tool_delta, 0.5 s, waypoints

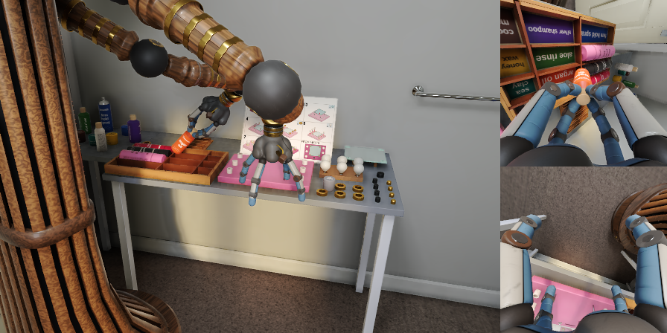R 75 558 1108, 0 100 0, -84 0 55, 195, tips 0 -110 179, 109 0 179, 0 109 179, -109 0 179. L -218 498 1493, -69 71 16, -65 -50 -58, 21, tips 0 19 179, 20 0 178, 0 -21 179, -21 0 178. Base. Camera 653, 1 40 92, 100 -2 0

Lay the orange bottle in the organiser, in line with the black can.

R500500500500500500500t500500500 L513486520501498499485t500482490i476500485m502527484r525499484 B500500500
